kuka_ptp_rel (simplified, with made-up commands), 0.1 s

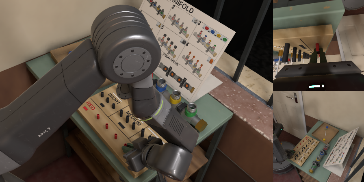R joints 46 59 86 49 69 34, 422 -209 43, 30 71 -64, -92 39 0, 8. Torso joints 471. Base. Camera -67 -443 855, 63 29 -72, 47 -88 7

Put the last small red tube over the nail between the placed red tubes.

GRIP(18.8)
